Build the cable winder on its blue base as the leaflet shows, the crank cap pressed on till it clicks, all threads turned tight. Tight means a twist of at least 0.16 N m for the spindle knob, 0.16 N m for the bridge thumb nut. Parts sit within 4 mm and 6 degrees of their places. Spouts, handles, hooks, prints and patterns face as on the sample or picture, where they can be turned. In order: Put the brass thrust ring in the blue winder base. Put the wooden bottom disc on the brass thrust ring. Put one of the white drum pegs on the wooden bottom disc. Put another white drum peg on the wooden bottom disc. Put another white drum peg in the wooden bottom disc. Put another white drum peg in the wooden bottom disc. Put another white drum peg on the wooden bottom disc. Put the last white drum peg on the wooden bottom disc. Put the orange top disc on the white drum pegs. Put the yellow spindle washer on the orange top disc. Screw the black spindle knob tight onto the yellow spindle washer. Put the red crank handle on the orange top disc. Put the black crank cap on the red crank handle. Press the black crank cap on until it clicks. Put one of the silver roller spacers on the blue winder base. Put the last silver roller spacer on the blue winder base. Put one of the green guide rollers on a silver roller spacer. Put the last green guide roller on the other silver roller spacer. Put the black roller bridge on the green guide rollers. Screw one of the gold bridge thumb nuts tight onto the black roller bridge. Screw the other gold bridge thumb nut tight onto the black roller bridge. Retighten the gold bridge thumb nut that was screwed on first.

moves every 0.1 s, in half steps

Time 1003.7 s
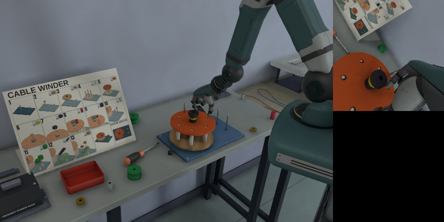C529 R542658534508599511422500562031t515515624i515579625m506543574e579522493

Ri500499500
hold
hold
hold
hold
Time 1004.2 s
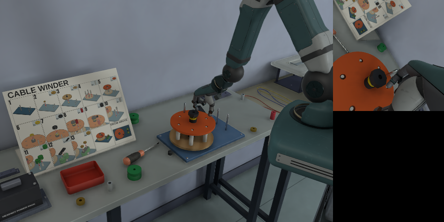C529 R542659534508599511422500563031t515515624i515578625m506543574e580522493

R501500502
hold
hold
hold
R461500525500496500500
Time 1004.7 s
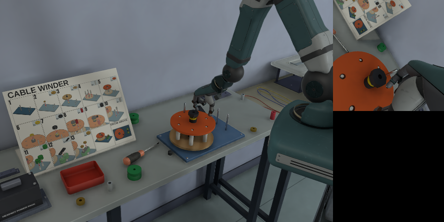C529 R542659535509599511422500563031t515515624i515578625m506543574e580522494

R429500543500492500500
R438502508500490500500
R462500459500486500500
R459498443500484500500
R448498452501484502500t505503500
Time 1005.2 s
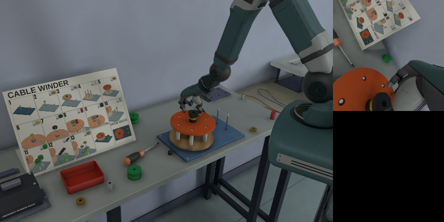C529 R528659531508599512415500553038t512508624i515578625m506543574e574524492

R491500452t505507500
R546502453500500500500t503508500
R558498490500508500500t501503500
R538498538500514500500
R540502556499518498500t499499500
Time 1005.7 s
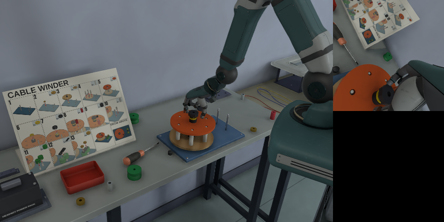C529 R534658528507599512417499555032t516516624i516583625m506543574e576522491

R554504548499520498500
R513500549500510500500i499494500
R455500549500500500500i500495500
R444502508500492500500i500499500
R463500460500486500500
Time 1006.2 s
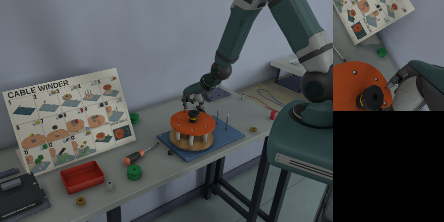C529 R532659537508599511419500559032t511513624i515578625m506543574e576524494

R462496446500482500500i500501500
R450498453501484502500t505503500
R489502454t505506500
R546502453500500500500t503508500
R558498490500508500500t501503500
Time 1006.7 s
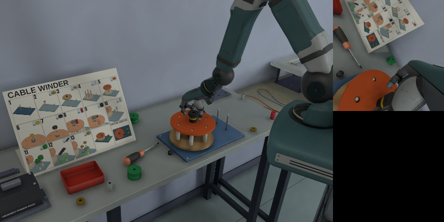C529 R532659525507599512415500552030t516515624i515578625m506543574e574523489

R538498538500514500500t499500500
R540502556499518498500
R553502550499518498500i499495500
R513500549i500493500
R457500548500500500500
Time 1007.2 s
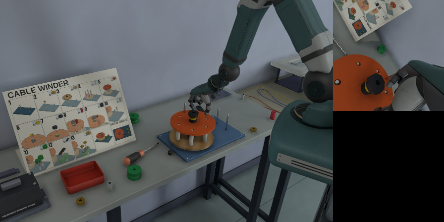C529 R537659537508599511421500562031t515515624i515578625m506543574e578523494

R444502508500492500500i500499500
R462502462500486500500i500501500
R462498446501482502500
R450498453501484502500t505504500
R489500454t505506500
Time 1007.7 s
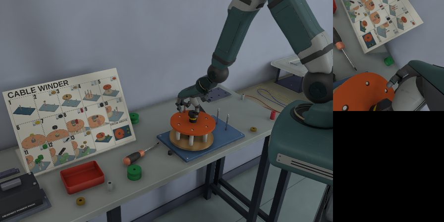C529 R526659530507599512415500552036t514509624i515578625m506543574e573524491

R546500453500500500500t503508500
R558498490500508500500t501503500
R537498540500514500500t499500500
R540502556499518498500
R554504548499518498500
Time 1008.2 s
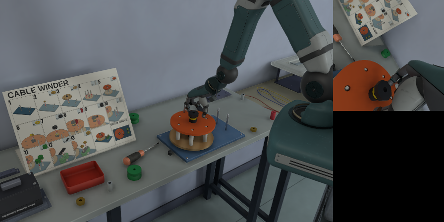C529 R537659533508599511420500560033t515515624i515583625m506543574e577522492

R513500549i499494500
R455500549500500500500i500495500
R444502508500492500500i500499500
R463502460500486500500
R462496446501482502500i500501500
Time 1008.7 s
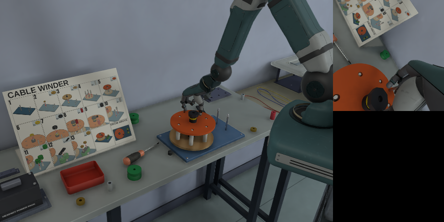C529 R531659534508599511417500556035t510511624i515578625m506543574e575524493

R450498453501484502500t505503500
R489500454t507507500
R545500454500500500500t504509500
R556498492500508500500t501503500
R538500538500514500500t499500500
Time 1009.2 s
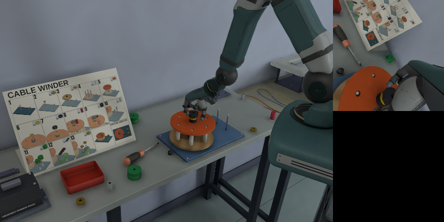C529 R534659526507599512416499554031t516516624i517581626m506543574e575522490

R540504556499518498500
R562504547499520498500
R556500526500514500500i499492499
R525498508i500494500
Ri500499500
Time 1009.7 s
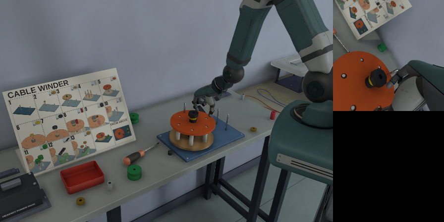C529 R542659534508599511422500563030t515515624i515578625m506543574e579522494

hold
Ri500501500
hold
R479500513500498500500
R442500539500496500500
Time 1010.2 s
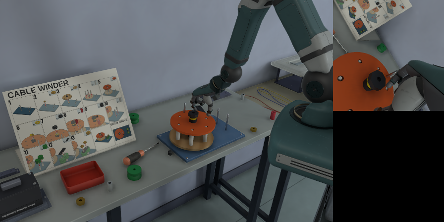C529 R539659536509599511422500562031t515515624i515578625m506543574e579523494

R432500529500492500500
R455500478500488500500
R465498446500484500500
R447498448500482500500
R465498453501488502500t507504501
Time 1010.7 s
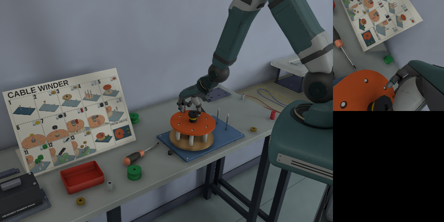C529 R526659530508599512414500552039t512507624i515578625m506543574e573524492

R521500448t508510501
R558500469500504500500
R545498519500512500500t500502500
R536502551500518500500t498499499
R553504552499520498500i498500500
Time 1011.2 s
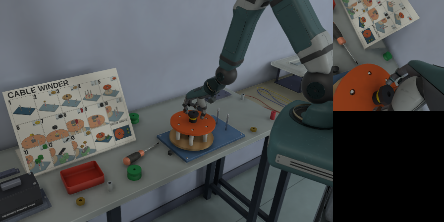C529 R535659530508599512418499558033t516515624i517584626m506543574e576523491

R545502559499516498500t499499500i496496500
R488500560i497491500
R445500531500496500500i499496500
R453502479502488499500i500499500
R466500450500484500500i501501500
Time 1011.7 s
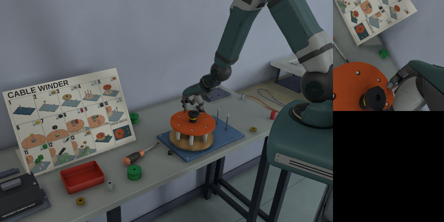C529 R531660536509599511418501557033t509513624i515578626m506543574e575525494

R450496451501484502500
R465498453501488502500t507505500
R518500448t508510500
R556500470500504500500t503505500
R548498519500512500500t500501500
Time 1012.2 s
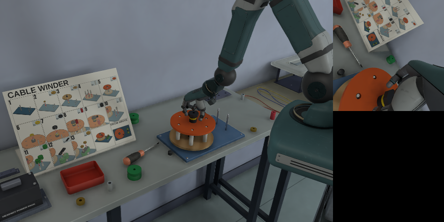C529 R533659526507599512415499553031t517516624i515579626m506543574e574523490

R536502551500516500500
R551504551499520498500t498499500
R552502537i498495500
R513498510503498497500i498492500
R469500492507484496500i499495499
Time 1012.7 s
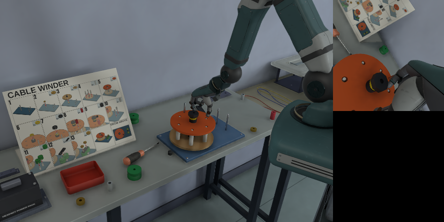C529 R539659533509599513419500558031t515515624i513578626m506543574e578523493

R453502488506480495500i500499500
R461500488508480494500
R482498491510480494500i502499500
R493500495513480494500i501500500
R496504498513482494500
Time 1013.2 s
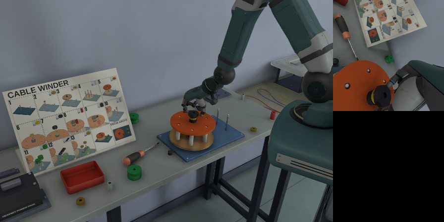C529 R533659532511597524409500542031t515515624i515578625m506543574e574524492

R497506500509486495500
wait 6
R500500500
hold
hold
Rt500505500i500495500
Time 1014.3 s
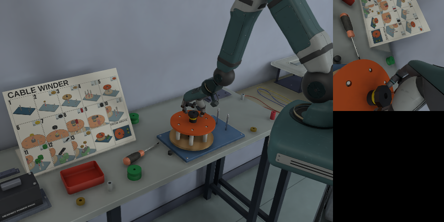C529 R532660532511596527408500538031t515515624i515578625m506543574e574524492

hold
Rt500505500i500495500
Rt500504500i500495500
Rt500504500i500495500
Ri500496499
Rt501513497i501487497m500500498
Rt502522494i503478494m500500497
Rt502524493i503476493m500500497
Rt502525493i503475492m500500497
Rm500500497
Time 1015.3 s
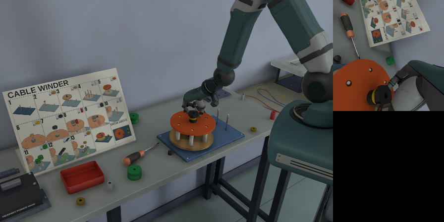C529 R533660532511596527408500538020t515522624i515571625m507543570e574524492

Rm500500497
Rm500500497
R500500500497506503500
R500498503490516506500m500500497
R501498504484524509500
R502498506482526510500
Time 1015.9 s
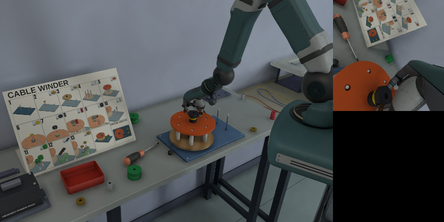C529 R532660532510598519412500547020t512522624i515571625m507543565e574524493

R502498506482528510500m500501498
R505498506483530511500
R505498506483532514500t509525493i503476493
R508500506483532514500
R509500508485532513500t514526493m500501499
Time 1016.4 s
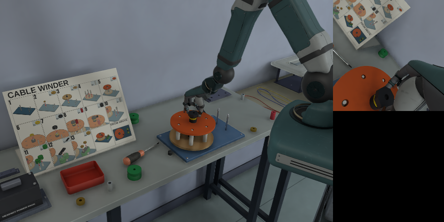C529 R532660532501600502427499569020t505522623i517570625m507544563e575524493

R511500507485532516500
R511500507485532516500t518526494
R511500507486532517500t521525494
R514500507489532518500t523526494
R514502507489532518500
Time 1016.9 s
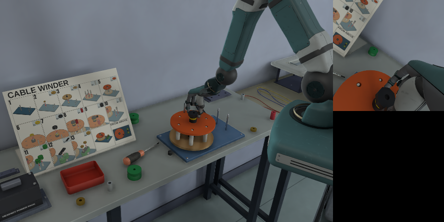C529 R532660532485599492448499586020t502523623i518570625m507545562e575525495

R514502507489530518500t525526493
R516502507491530518500
R515502508493524514500
R515502508497514508500
R513502510
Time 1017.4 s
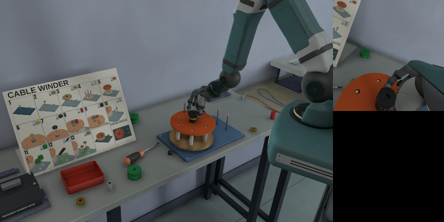C529 R532660531472595489464500593018t498525621i519571626m507545562e575526496

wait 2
Rt515511499i499486496
Rt500499500i500499500
Rt500498500i500502500
Rt501496500i500505500
Rt506490502i499508500m500499503
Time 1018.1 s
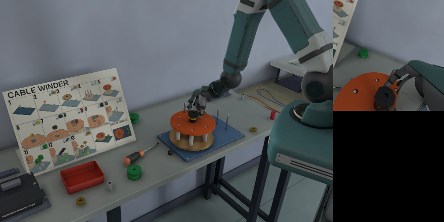C529 R533660532471595490466500594023t498522621i520575626m507545562e575526496

Rt511491502i497508499m500498507
Rt512494502i496503499m500498507
Rt510498502m500499507
Rt507500501i498498500m500500505
hold
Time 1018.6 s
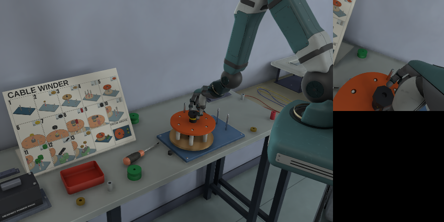C529 R533660533471595490466500594032t512514624i516580625m507543572e576526496

Rm500501502
hold
Rt501500500
R500494500
R500484500
R500474500
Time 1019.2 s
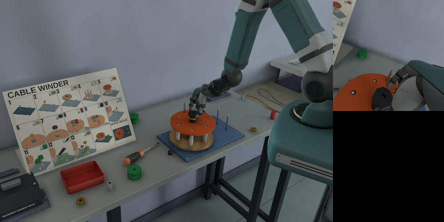C529 R533658533471595490466500594032t515515624i515579626m507544574e577525495

R500466500
R500470500
R500484500
hold
hold
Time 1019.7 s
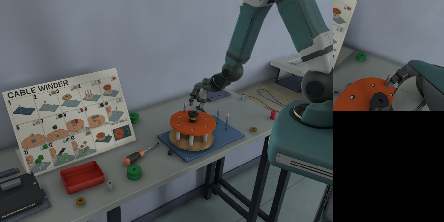C529 R533653533471595490466500594032t515515624i515579626m507544574e580521492

hold
Rt500497501i500504501m499499505
Rt500489501i503513501m499505523
Rt500480500i505518500m498528544
Rt501478498i506521498m497552543
Rt501483498i506515498m498552526
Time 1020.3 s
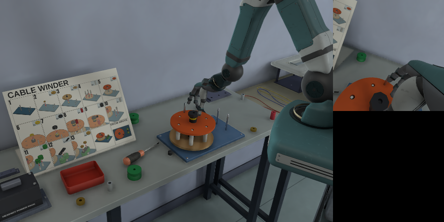C529 R533653533471595490466500594071t515497625i520598626m503568618e580521492

Rm503537507
Rm503518500
hold
hold
R514492507499502498500t500516501i500488500m501488500
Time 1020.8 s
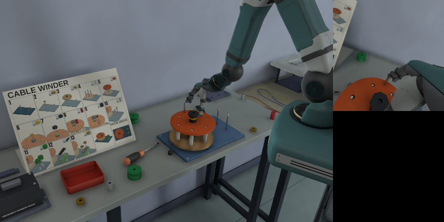C529 R533653533471595490466500594096t516488623i524604625m506606625e580521492

R530486514500506497500
R549484524502510496500t499514501i500489500m500488500
R564488532502512496500t499512500i500489500m500488500
R578492542502514493500t500513500i500487500m500488500
R590496547502516490500t500512500i500489500m500488500
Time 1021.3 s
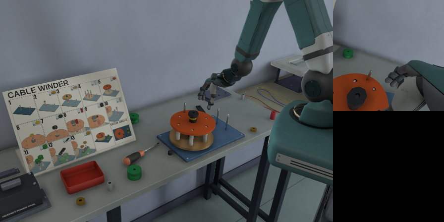C529 R547650539474596493475500597060t515510625i524584626m506586625e588517492

R596498547502518490500t500511500i500489500m500488500
R597498549501518492500t500508500i500495500m500489500
R597498549501518492500t500502500i500495500m500495500
R598500550502518490500t500502500i500497500m500496500
R599500552502516490500t500504499i500496499m500498499
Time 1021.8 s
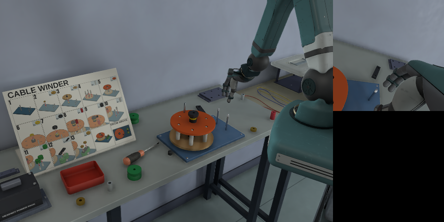C529 R572650552480598498491500600038t515520625i524573626m506573625e599516495

R598502550501516492500t500502500i500498500m500499500
R600504549501516492500t501508498i500496499m500496499
R600506549499516490500t500499500i500500501m500500501
R600510549499514490500i500501500
R597514549501512492500
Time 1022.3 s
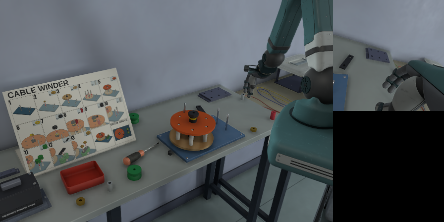C529 R597651565488599500506501600032t515524624i524571626m506571625e609518501

R596522547501512492500
R596528547501510492500
R593536547501510492500
R590544544501508492500
R583554539499508493500
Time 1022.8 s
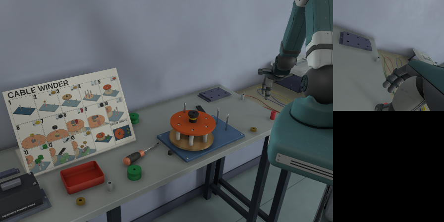C529 R621660577495600501515500599034t515522624i524572625m506571626e619527512

R574562534499506493500
R557566527500504494500
R540564519
R523552509500502497500
R514538504
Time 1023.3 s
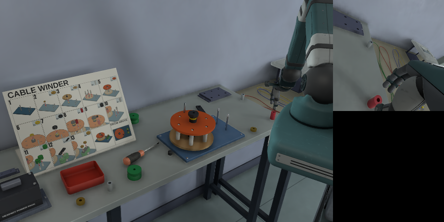C529 R634676584499600500519501598034t515522624i524572625m506571626e626541523

R506522500
R502512499
hold
hold
hold
R504508505
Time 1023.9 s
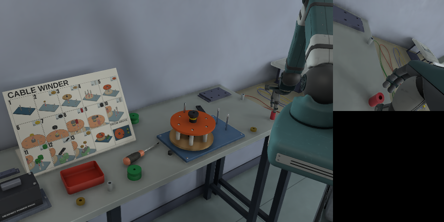C529 R635679584500600500519500598034t515522624i524572625m506571626e627544525

R508518509
R506532508
R503540503
R500534500
R500520497
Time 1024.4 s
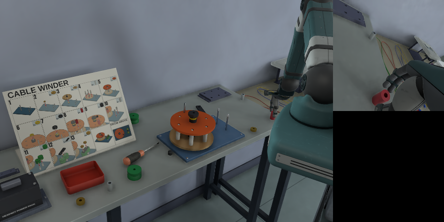C529 R636687585500600500520500598034t515522624i524572625m506571626e628551529

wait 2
R500500500
hold
Rt500504500i500496500m500494499
hold
Rt500504500i500496500m500495500
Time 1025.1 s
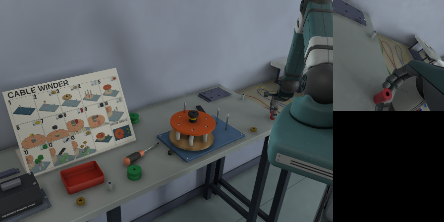C529 R636688585500600500520500598028t515525624i524569625m506567625e628551529

Rt500504500i500496500m500496500
Ri500496500m500496500
Rt500503500i500496500m500495500
Rt500504500i500496500m500495500
Ri500496500m500495500
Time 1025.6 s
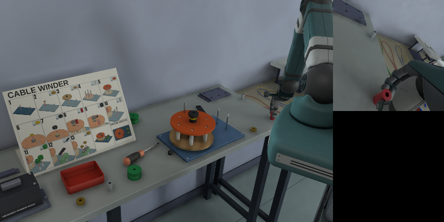C529 R636688585500600500520500598018t515529624i524563625m506561625e628551529

Rt500499500i500496500m500501500
Ri500495500
Rt500508498i500498499m500496498
Rt501516496i499497498m500492497
Rt501512498i499499499m500494499
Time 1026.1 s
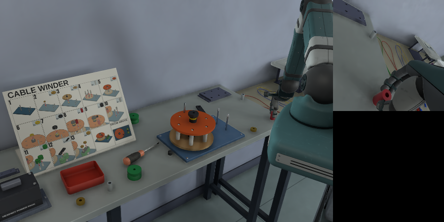C529 R636688585500600500520500598015t515530624i524561625m507560625e628551529

Rt501511497i499496498m499494498
Rt501512496i499494498m499493497
Rt501513496m499492497
hold
R500496500i499493498
